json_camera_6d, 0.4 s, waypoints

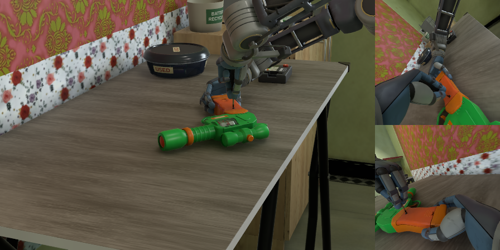R 82 -43 1418, 10 72 -69, -99 5 -9, 42, tips 12 10 105, 20 65 105, 5 65 105, -9 36 47. L 101 -67 1335, 1 88 47, 20 46 -87, 0, tips 12 -38 103, 19 -43 105, 5 -41 104, -8 -36 47. Camera 446, -2 -94 -33
{"right": {"position": [0.082, -0.043, 1.418], "rotation": [0.025, -0.697, -0.717, -0.995, 0.052, -0.086], "gripper": 0.042, "thumb": [0.012, 0.010, 0.105], "index": [0.020, 0.065, 0.105], "middle": [0.005, 0.065, 0.105], "ring": [-0.009, 0.036, 0.047]}, "left": {"position": [0.101, -0.067, 1.335], "rotation": [0.979, -0.104, 0.174, 0.202, 0.456, -0.867], "gripper": 0.000, "thumb": [0.012, -0.038, 0.103], "index": [0.019, -0.043, 0.105], "middle": [0.005, -0.041, 0.104], "ring": [-0.008, -0.036, 0.047]}}

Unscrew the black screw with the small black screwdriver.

{"right": {"position": [0.081, -0.043, 1.418], "rotation": [0.025, -0.697, -0.717, -0.995, 0.051, -0.085], "gripper": 0.028, "thumb": [0.014, 0.027, 0.103], "index": [0.019, 0.055, 0.103], "middle": [0.005, 0.056, 0.103], "ring": [-0.009, 0.036, 0.047]}, "left": {"position": [0.105, -0.048, 1.341], "rotation": [0.808, -0.232, 0.542, 0.589, 0.372, -0.718], "gripper": 0.000, "thumb": [0.014, -0.045, 0.101], "index": [0.019, -0.039, 0.103], "middle": [0.005, -0.039, 0.103], "ring": [-0.008, -0.036, 0.047]}}
